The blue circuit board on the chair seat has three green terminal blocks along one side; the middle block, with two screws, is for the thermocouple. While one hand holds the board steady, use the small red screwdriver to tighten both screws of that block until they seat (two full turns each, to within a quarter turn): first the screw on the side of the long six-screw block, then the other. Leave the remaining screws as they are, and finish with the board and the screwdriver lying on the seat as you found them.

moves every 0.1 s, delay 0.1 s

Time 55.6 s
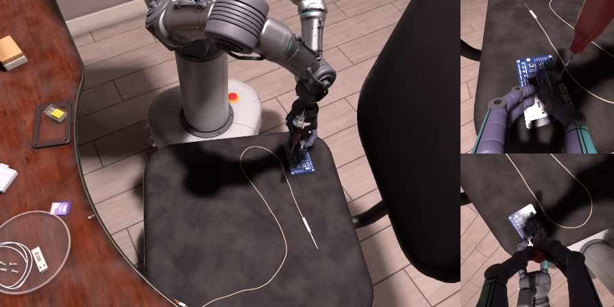C558 R544682379493599488403496525004t500492594i508505595m492510596e509601375 L549706385491564424401501513004t500508597i508492596m492493597e548647463

R504503503496494505500
R501503501499489503500
R500503500501487502500
R500502499502486502500
R500502499502486502500 Lm500491502
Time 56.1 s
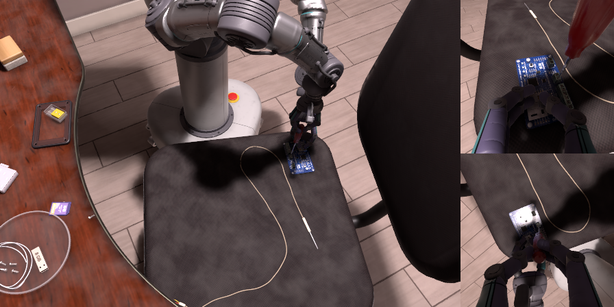C558 R545682380489598484401490507004t500492594i508505595m492510596e511602376 L549706385490564424401500513004t500508597i508492596m492493597e548647463

R499502498502487501500
R495502495506492496500
R491501491509497490500
R488502489511499488500
R489502490511501489500 L500503500
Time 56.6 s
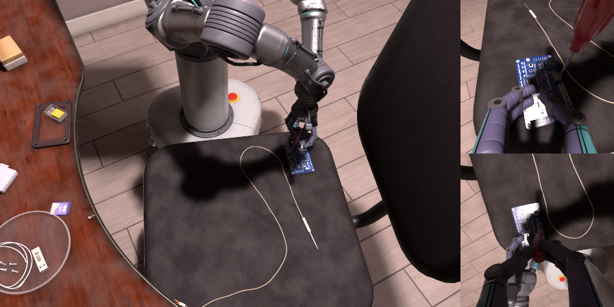C558 R542682377502600496400501493004t500492594i508505595m492510596e501603368 L549706385490564424401500513004t500508597i508492596m492492597e548647463

R493503494507506493500 Lm500492502
R498503497503510498500
R500502499501513500500 L500502500
R500502500501514501500
R500502500501514501500
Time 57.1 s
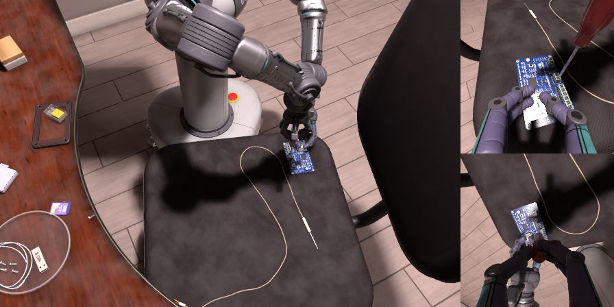C558 R541683376507600502401507512004t500492594i508505595m492510596e497603365 L549706385490564424401500513004t500508597i508492596m492492596e548647463

R500502499501513501500t500518489i500488494m500480489
R500502499501513501500t500520487i500487493m500478488
R501501500500512502500 Lm500493503
R504501503496503504500
R506501506494494506500
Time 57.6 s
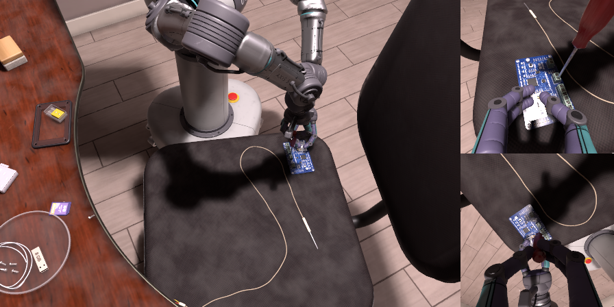C558 R541683376504600499405504530004t500492594i508505595m492510596e500601368 L549706385490564424401500513004t500508597i508492596m492492597e548647463

R504501504496494505500e511502505
hold
hold
hold
R500501499502506500500 Lm500493503
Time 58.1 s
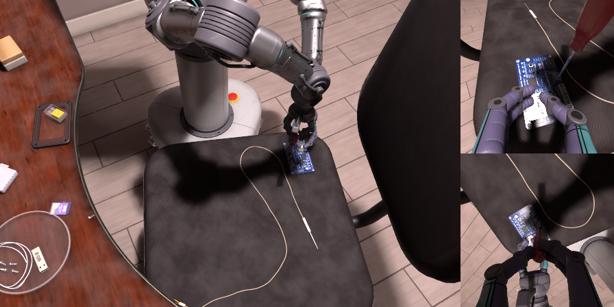C558 R542682377500600496403501525004t500492594i508505595m492510596e503602369 L549706385490564424401500513004t500508597i508492596m492492597e548647463

R500501498504515499500
R499501499503531499500
R499501500501545500500
R499501501500552500500
R499501501500554500500
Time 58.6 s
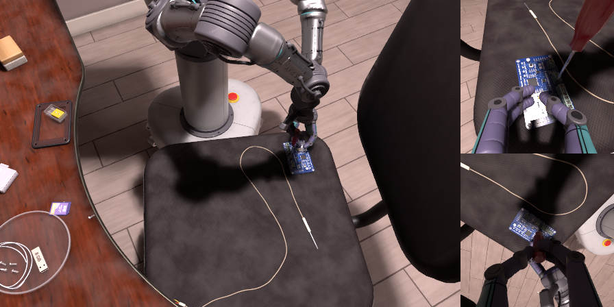C558 R542682377500600499437500578004t500492594i508505595m492510596e504599372 L549706385490564424401500513004t500508597i508492596m492492597e548647463

R499501501500554500500
R500501501500554500500
R500501501500554499500
R500501501500553499500
R501501502500553500500
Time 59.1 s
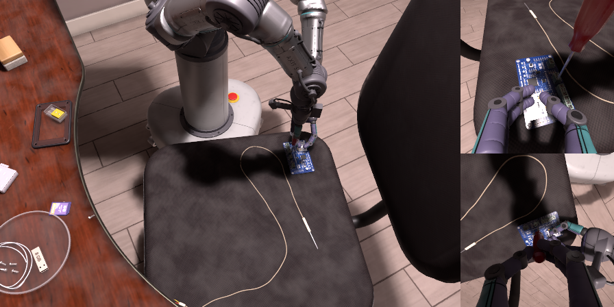C558 R542682378500600499532501595004t500492594i508505595m492510596e508595381 L549706385490564424401500513004t500508597i508492596m492492597e548647463

R501501502500554500500
R501501501500554500500
R502501500500554499500
R502501500500554499500
R502501500500554500500
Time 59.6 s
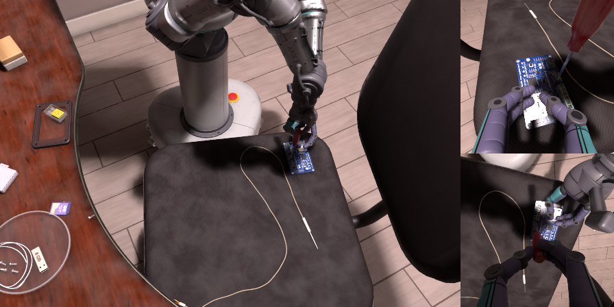C558 R542682379500600499598500522004t500492594i508505595m492511596e513593389 L549706385490564424401500513004t500508597i508492596m492492597e548647463

R502501500501553500500 Lm500493502
R502501500500553499500
R502501499500554499500
R502501499500554500500m500477486
R501501498500554500500
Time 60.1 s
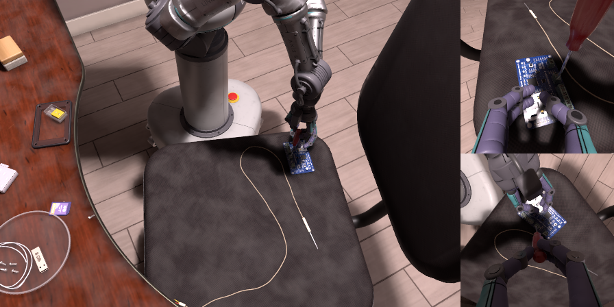C558 R543683378500600499571500429004t500492594i508505595m492511596e517594397 L549706385490564424401500513004t500508597i508492596m492492597e548647463

R500501498500553500500
R501501498500553499500
R501501498500554499500
R500501498500554500500
R499501499500554500500
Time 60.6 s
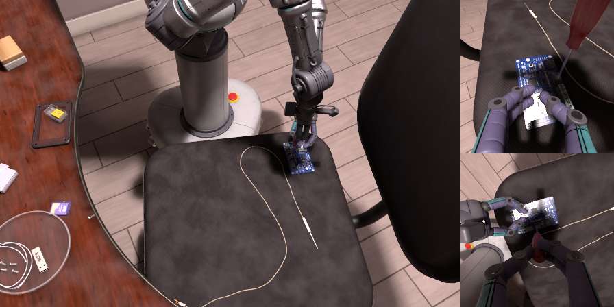C558 R544683377500600499477499403004t500492594i508505595m492511596e521597405 L549706385490564424401500513004t500508597i508492596m492492597e548647463

R499500499500554499500e504504507
R499501498500553499500e501501500
R499501498501553500500e501501500
R499501499501553500500t500518489i500488494m500479488e501502501
R498501500500553500500t500520487i500487493m500477486e500501501
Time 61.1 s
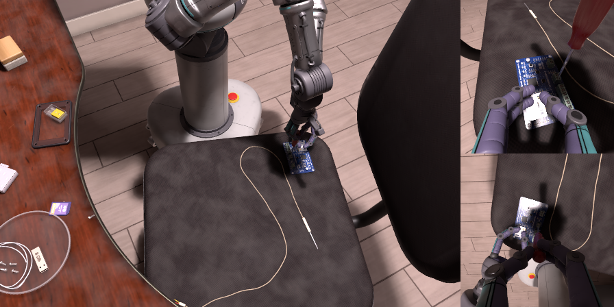C558 R543683377500600500405500468004t500492594i508505595m492511596e522598407 L549706385490564424401500513004t500508597i508492596m492492597e548647463

R498501500500553500500e499499500 Lm500494503
R498501500500553500500e500499500
R498501500500550500500
R499501500500531500500
R500501501500511500500
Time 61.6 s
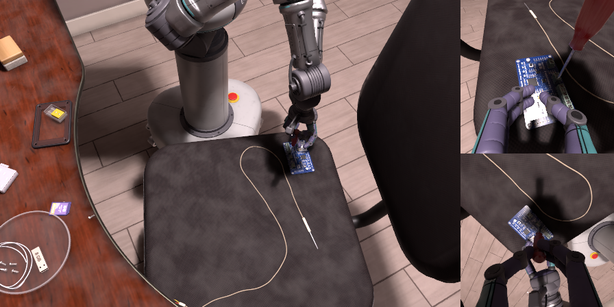C558 R542682377500600499414500551004t500492594i508505595m492510596e523599409 L549706385490564424401500513004t500508597i508492596m492493597e548647463

hold
Lm500494502
hold
R500498500
R500495500
R501493499t500518489i500489494m500479488
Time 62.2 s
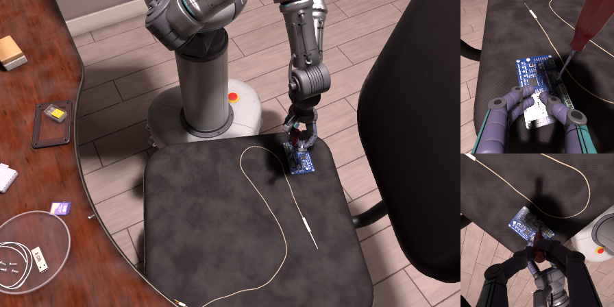C558 R542682377500600499415500553004t500492594i508505595m492510596e522598410 L549706385490564424401500513004t500508597i508492596m492493597e548647463

R501493500500496500500t500513494i500492497m500482491
R500496500500478500500
R500499500500458500500t500514493
R501500500500450500500i500493496m500483491
R502500500500449500500t500514493i500494497m500484492
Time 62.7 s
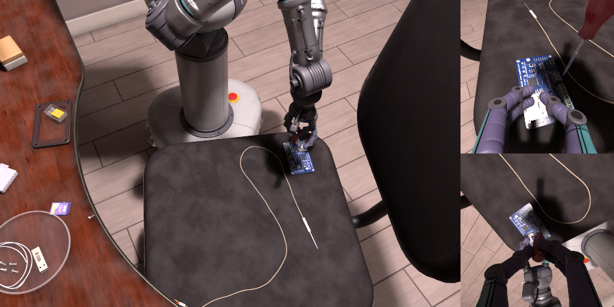C558 R542680377500600499401500513005t500491595i508505596m492510596e520595406 L549706385490564424401500513004t500508597i508492596m492492597e548647463

R502499500500449499500t500513493i500495497m500485492
R501499501500449499500t500512494i500495498m500485493
R500500501500449500500e491495482
R501500501500448500500
R501500501500448500500
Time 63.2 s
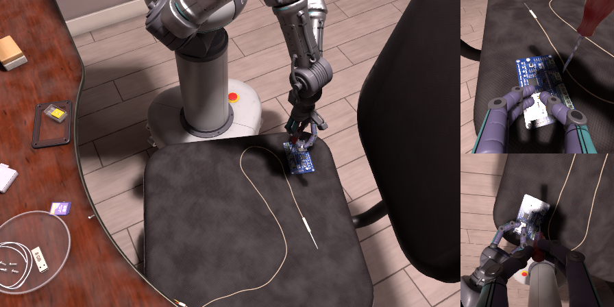C558 R543680377501600500434501425005t500491595i508506596m492510596e515592397 L549706385490564424401500513004t500508597i508492596m492492597e548647463

R500500501500449500500
R500500501500449500500
R500500501500449500500
R499500501500449500500
R499500501500449500500
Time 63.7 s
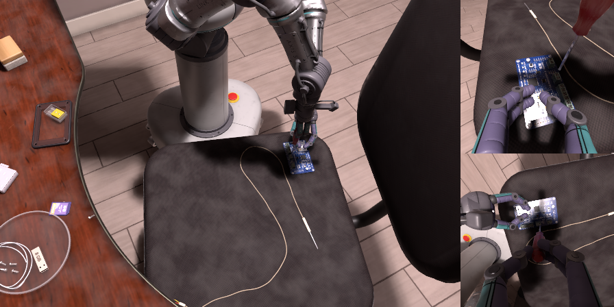C558 R543680378501600501526501404005t500491595i508506596m492510596e512592389 L549706385490564424401500513004t500508597i508492596m492492597e548647463

R499500501500449500500
R499500501500449499500e490503483
R499500500500449499500
R499500500499449500500
R499500500499449500500
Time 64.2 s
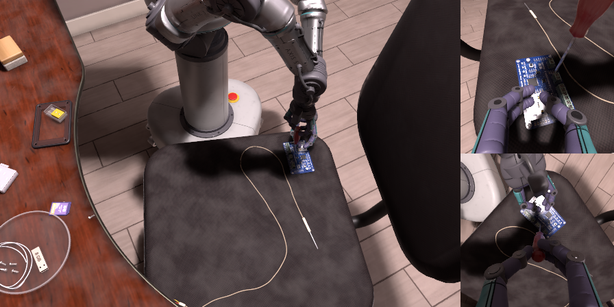C558 R542680378501600501595500468005t500491595i508506596m492510596e507594381 L549706385490564424401500513004t500508597i508492596m492492597e548647463

R499500500500449500500
R498500499500449500500
R499500499500449500500
R499500499500449500500e491510483 Lm500494502
R499499499500449500500
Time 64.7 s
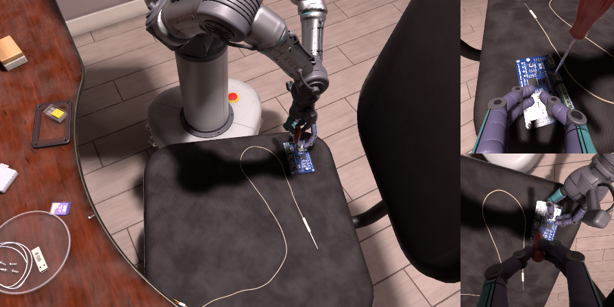C558 R542680378500600501579499561005t500491595i508506596m492510596e503598372 L549706385490564424401500513004t500508597i508492596m492492597e548647463

R500499499499449500500
R500500499499449500500
R500500499500449500500
R500500499500449500500
R501500499500448500500e494511490
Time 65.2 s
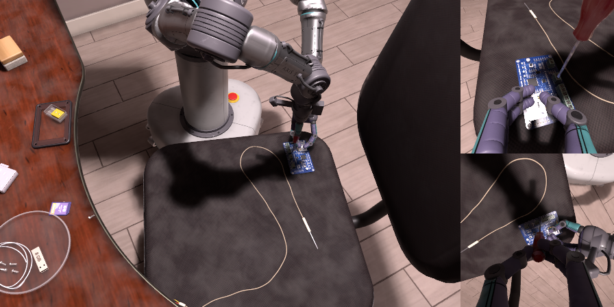C558 R542680377500600500494500600005t500491595i508506596m492510596e499603366 L549706385490564424401500513004t500508597i508492596m492492597e548647463

R501500499500448500500
R501500499500449500500
R501500500500452500500
R501501500500470500500
R500503500
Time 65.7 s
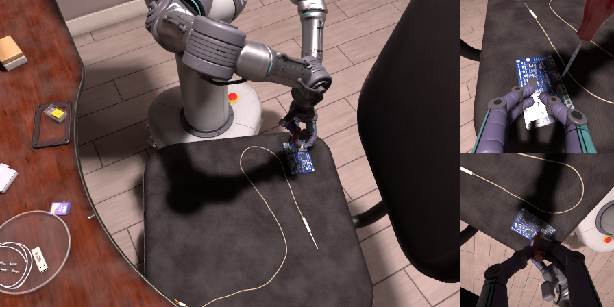C558 R542680377500600500417500556005t500491595i508506596m492510596e498607363 L549706385490564424401500513004t500508597i508492596m492492597e548647463

Rm500486494
hold
hold
R500501500498496498500
R500502501496494497500
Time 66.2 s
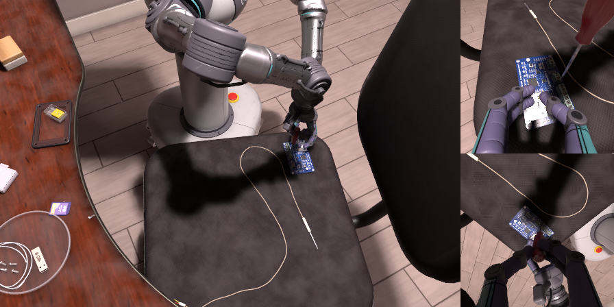C558 R542681377500600499415501552005t500491595i508506596m492510596e498607363 L549706385490564424401500513004t500508597i508492596m492492597e548647463

R500502501497496498500
R500502501
hold
R500501500i500495498
R500502500
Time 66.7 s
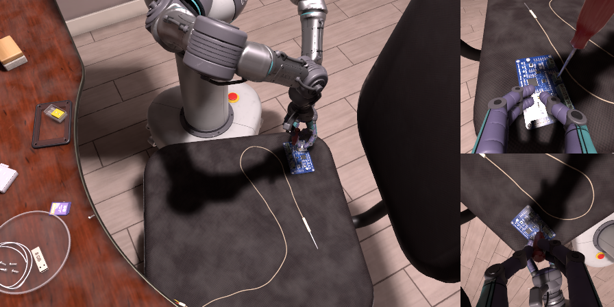C558 R542682377503600496412505547005t500491595i508506596m492510596e498607363 L549706385490564424401500513004t500508597i508492596m492492597e548647463

hold
R500501500
R500502499t500514492i500493497m500485493
Rt500516491i500492496m500483492
Rt500518489i500490495m500481490
Rt500518489i500489495
Rt500519488m500480489
R499502500500500499500i500488494
R494502497502500494500
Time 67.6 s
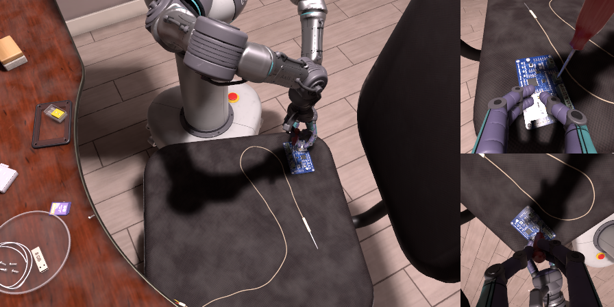C558 R542682377503600496412505547005t500492594i508505596m492510596e498607363 L549706385490564424401500513004t500508597i508492596m492492597e548647463

R489502495504499489500e473507485
R492502497503493491500e477508487
R497502499500487496500t500520487m500479489
R500502500499485499500
R500502500498484500500 Lm500495502
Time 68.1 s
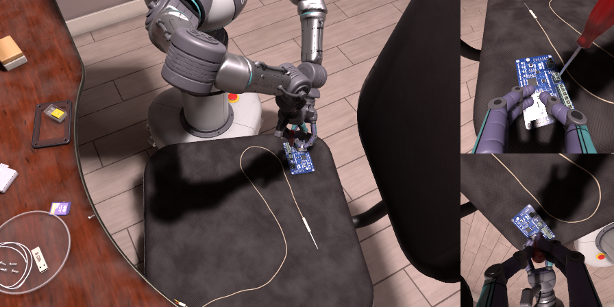C558 R539682376515599501408514536004t500492594i508505595m492510596e490609358 L549706385490564424401500513004t500508597i508492596m492492597e548647463

R500502500498484500500
R501501500498485500500
R506501501497491505500
R511501503496497510500
R512501505495499512500
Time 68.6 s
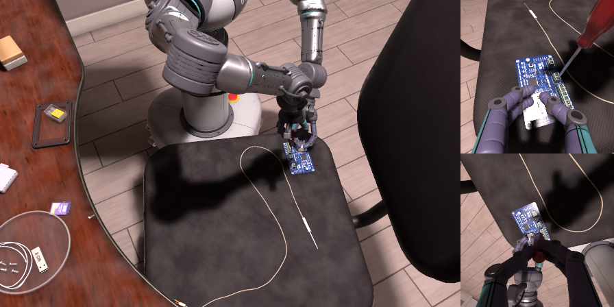C558 R541682376510600499401510514004t500492594i508505595m492511596e495608361 L549706385490564424401500513004t500508597i508492596m492492597e548647463

R511502505495501512500 Lm500496503
R507502503497506508500
R503502501498512503500
R500502500498514500500
R500502500499515499500 Lm500495502
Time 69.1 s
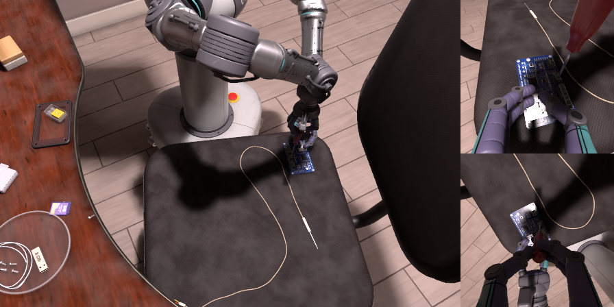C558 R544682378496600493403498525004t500492594i508505595m492511596e504607366 L550706385491564424401501513004t500508597i508492596m492493597e548647463

R500502500499515499500
R500502500499515500500
R500502500499515500500e502501501
R499502500499513499500
R495502498501504495500 Lm500495501
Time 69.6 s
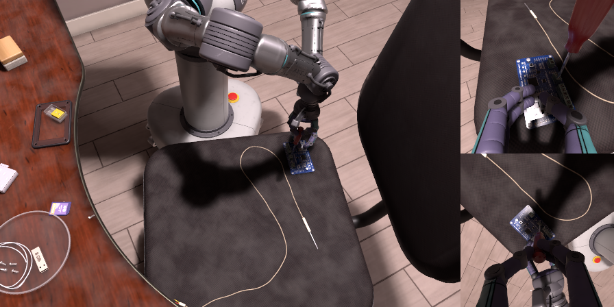C558 R544682378495600492414500550004t500492594i508505595m492510596e504606367 L550706385491564424401501513004t500508597i508492596m492493597e548647463

R492502496504495492500
R494502497503494494500
hold
Lm500495502
hold
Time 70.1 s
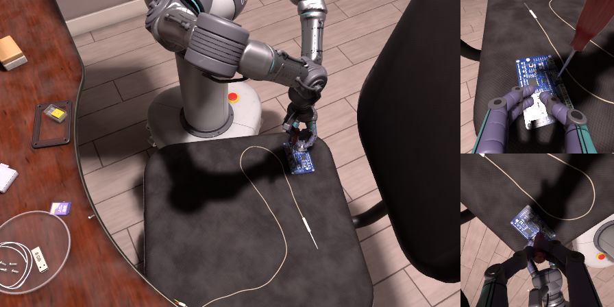C558 R542682377503600496412505547004t500492594i508505595m492511596e499606364 L549706385490564424401500513004t500508597i508492596m492492597e548647463

hold
R500501500
R500500500
hold
R499499500
Rt500514493i500492497m500483492
Rt500513493i500493497m500484492 Lm500496502
hold
Rt500513493
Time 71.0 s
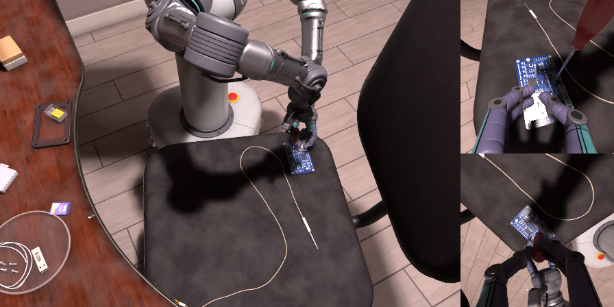C558 R542682377503600496412505547005t500492595i508506596m492511596e499606364 L549706385490564424401500513004t500508597i508492596m492492597e548647463

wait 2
R500500500500504500500
R500499500500509500500
R499499501500513500500
R498500501500515500500
R499500501500510500500
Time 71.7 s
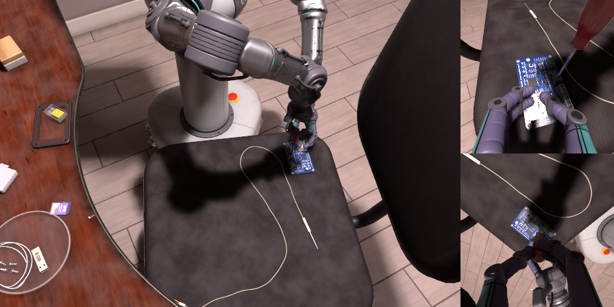C558 R541682378503600495420505560005t500492595i508506596m492511596e499604365 L549706385490564424401500513004t500508597i508492596m492492597e548647463

hold
hold
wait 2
R500501499
hold
R500500500
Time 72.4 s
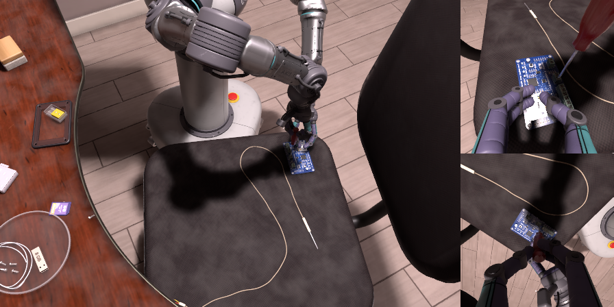C558 R541682378502600495424505565005t500492595i508506596m492511596e499604365 L549706385490564424401500513004t500508597i508492596m492492597e548647463

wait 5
R500501500
hold
R500501500
hold
R500501500
hold
Rt500514493i500492496
Rt500516491i500490495m500482491
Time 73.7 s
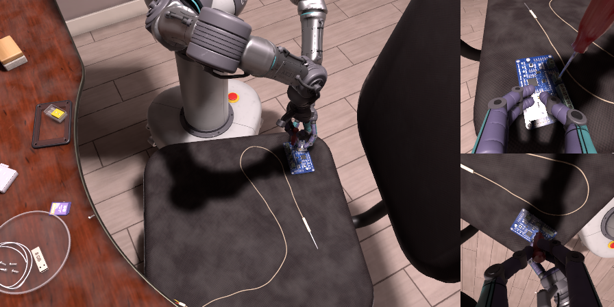C558 R541682378502600495424505564005t500492595i508505596m492510596e500604365 L549706385490564424401500513004t500508597i508492596m492492597e548647463

Rt500519489i500489494m500480490
R501501499501501500500t500519488i500488494m500480489 Lm500496503
R502501498503506501500
R502501496505513502500
R501501497504524502500
R499501499502532501500e501499501 Lm500495502
R499501500500536500500 L499503500
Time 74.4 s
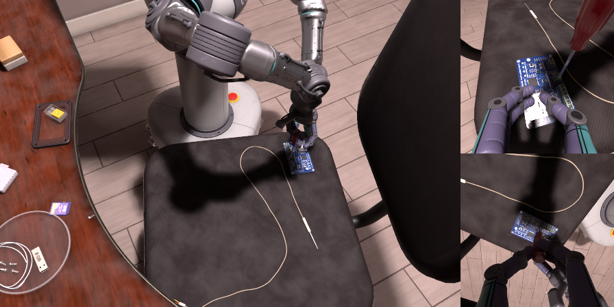C558 R542682377500600500444500583004t500492594i508505595m492511596e500605365 L550706385491564424401501513004t500508597i508492596m492493597e548647463

R499501501500537500500t500519488i500487493m500479488
R499501501500537500500
R500501501500534500500 L499502500
R500501501500521500500 Lm500495501
R500501500500508500500 Lm500495501
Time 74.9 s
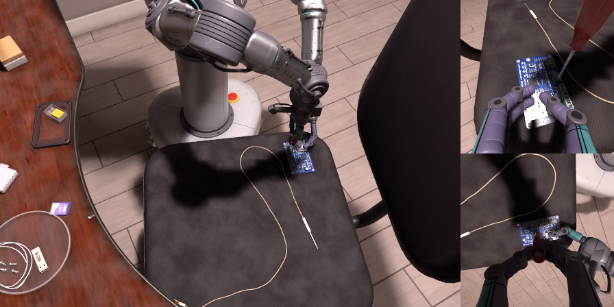C558 R541682377500600500504500600004t500492594i508505595m492510596e502602368 L549706385491564424401501513004t500508597i508492596m492493597e548647463

Rt500520487
hold
R500501500500501500500 L500502500
R500501500500506500500 L500503500
R500501500500514500500
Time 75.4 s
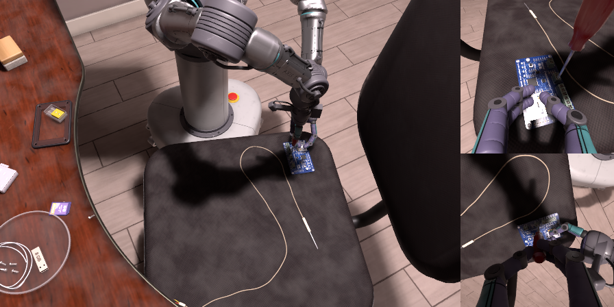C558 R541682377500600500510500600004t500492594i508505595m492510596e502601369 L549706385490564424401500513004t500508597i508492596m492492597e548647463

R500501501500529500500e503496505 L499502500
R500501501500542500500
R500501501500548500500
R501501501500550500500
R501501501500550500500
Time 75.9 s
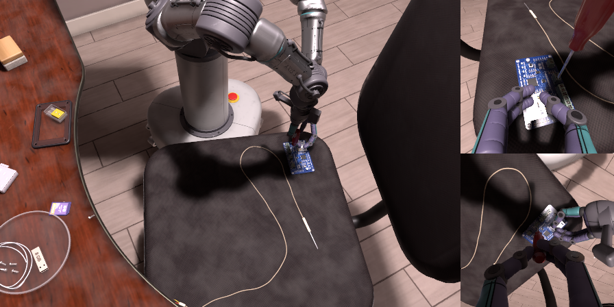C558 R542682378500600500570500571004t500492594i508505595m492511596e505598374 L549706385491564424401501513004t500508597i508492596m492492597e548647463

R501501500500550500500 Lm500496502
R501501500500551500500
R501501500500551500500
R501501499500550500500
R502501499500550500500
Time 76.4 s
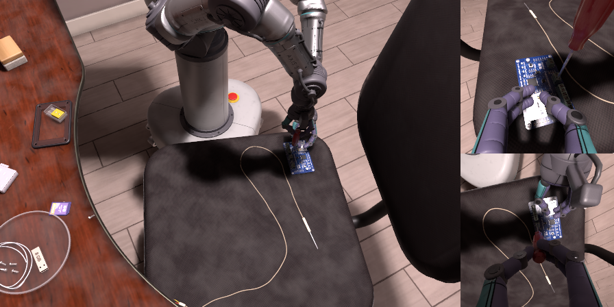C558 R542682378500600500599500485004t500492594i508505595m492511596e510595383 L549706385491564424401501513004t500508597i508492596m492492597e548647463

R502501499500550500500
R501501499500550500500e507499511 Lm500497502
R500501499500551500500
R500501499500551500500
R501501499500550500500
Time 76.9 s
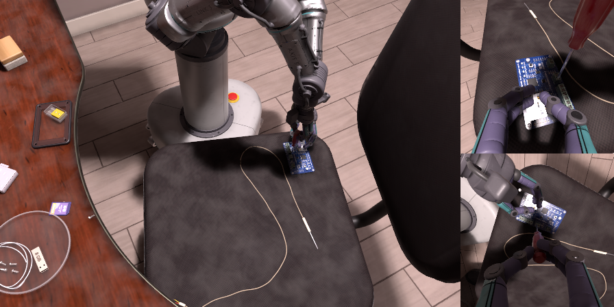C558 R543683378500600500545500411004t500492594i508505595m492511596e514594390 L549706385491564424401501513004t500508597i508492596m492492597e548647463

R501501499500550500500 L500503500m500497502
R500501498500550500500
R499501498500550500500 L499502500
R499501499500550500500
R499501499500548500500
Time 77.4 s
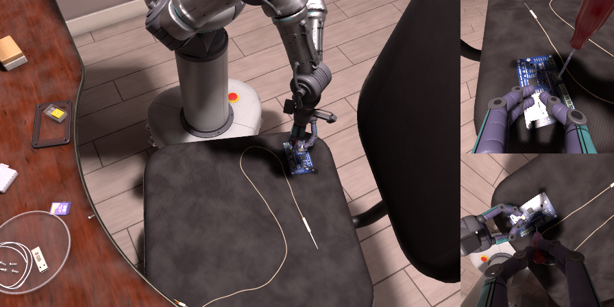C558 R543683377500600500454500411004t500492594i508505595m492511596e517594397 L550706385491564424401501513004t500508597i508492596m492493597e548647463

R499501499500539500500 Lm500496502
R500501500500530500500
R500501500501525500500t500519488m500478487
R499501500501524500500
R499501499500524500500
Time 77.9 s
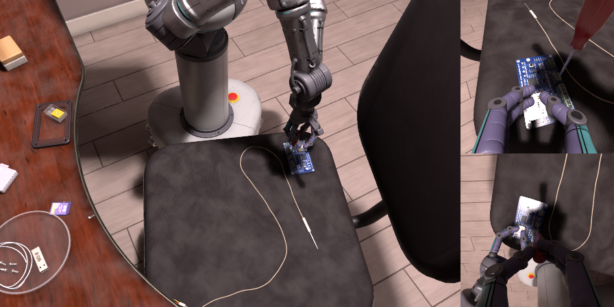C558 R543683377500600500410500457004t500492594i508505595m492511596e520596402 L549706385491564424401501513004t500508597i508492596m492493597e548647463

R499501500500522500500
R500501500500514500500
hold
hold
hold
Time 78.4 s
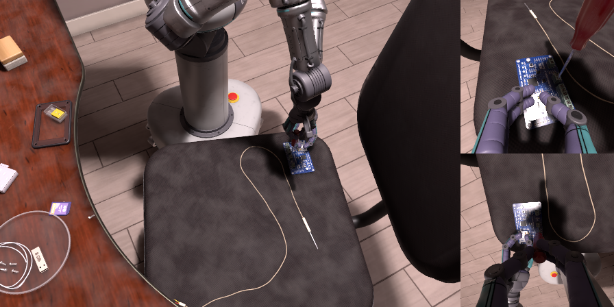C558 R543683377501600500402501481004t500492594i508505595m492511596e521596404 L549706385491564424401501513004t500508597i508492596m492493597e548647463

R499501500500507501500
R499501500500513501500
R499501500500515500500
R499501500500515500500
R499501501500515500500
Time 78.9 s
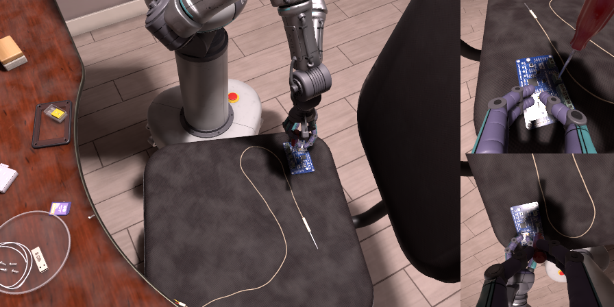C558 R542683377500600500400500500004t500492594i508504595m492511596e521597406 L549706385491564424401501513004t500508597i508492596m492493597e548647463

R500501500500514500500
R500501500500509500500m500476486
R499501500500504500500
hold
R500501500
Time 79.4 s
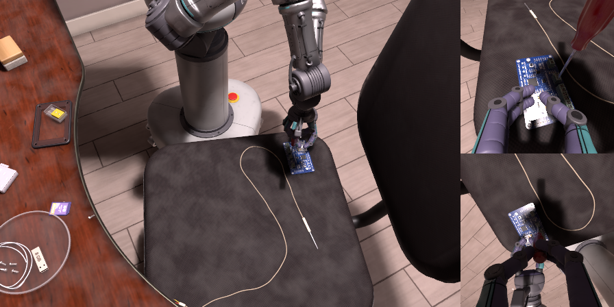C558 R542683377500600499401500516004t500492594i508504595m492512596e522598407 L549706385491564424401501513004t500508597i508492596m492493597e548647463

R500501500501497500500
R501501500501484500500
R501500500500474500500
R501498500500480500500
R500495500
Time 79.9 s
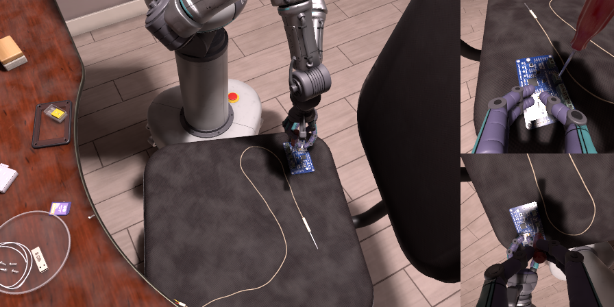C558 R542682377500600500400500492003t500493594i508503595m492511596e521597405 L549706385491564424401501513004t500508597i508492596m492493597e548647463

R500493500t500513493i500501501m500479489
R500492499t500512494i500508504
R500495497i500508504m500480489
R501498496500496500500t500511495m500480490 L499502500
R501499497500478500500t500510495i500505502e495497489 Lm500496501
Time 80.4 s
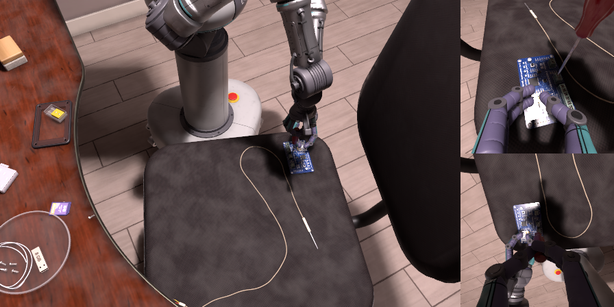C558 R542680376500600500401500488002t500493594i508500594m492512596e520595405 L550706385491564424401501513004t500508597i508492596m492492597e548647463

R501500499500459500500m500481490 L499502500
R502500500500450499500t500509495i500505502
R502500501500448499500t500508496i500506503m500482491 Lm500497501
R502500501500448500500
R501500501500448500500i500507503 L500502500
